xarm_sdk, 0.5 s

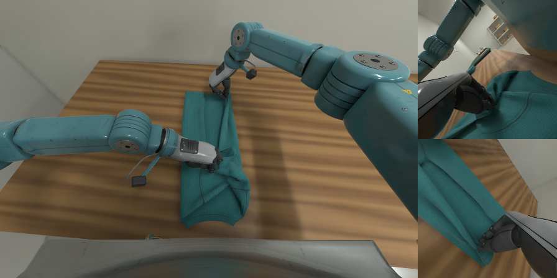R 641 -58 34, 12 -29 -95, 5 96 -28, 0, tips 15 40 126, 22 51 126, 4 49 126. L 333 -4 52, 0 -29 -96, 0 96 -29, 0, tips 12 -49 123, 21 -46 124, 3 -51 126. Base. Head 0 58. Camera 172 0 464, 53 0 -85, 0 -100 0
right.set_servo_cartesian([641.1, -58.2, 34.3, -163.4, 7.5, 179.3])
right.set_gripper_position(0)
right.move_thumb(14.9, 39.7, 126.0)
right.move_index(22.0, 51.4, 126.0)
right.move_middle(4.3, 48.9, 126.3)
left.set_servo_cartesian([333.0, -4.5, 52.0, -163.1, 0.2, -179.7])
left.set_gripper_position(0)
left.move_thumb(12.3, -48.8, 122.6)
left.move_index(21.4, -46.2, 124.0)
left.move_middle(2.6, -51.5, 126.0)
base.move(0.0, 0.0, 0.0)
head.move(0.0, 58.1)

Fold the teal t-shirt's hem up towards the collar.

right.set_servo_cartesian([641.1, -57.1, 30.8, -163.4, 7.5, 179.3])
right.move_thumb(19.6, 80.0, 105.1)
right.move_index(18.4, 25.0, 112.2)
right.move_middle(5.2, 35.1, 117.8)
left.set_servo_cartesian([338.6, 12.6, 43.1, -163.1, 0.1, -179.7])
left.move_thumb(19.3, -77.3, 106.0)
left.move_index(18.2, -27.7, 113.8)
left.move_middle(4.9, -38.8, 118.8)
base.move(0.2, 0.0, 0.0)
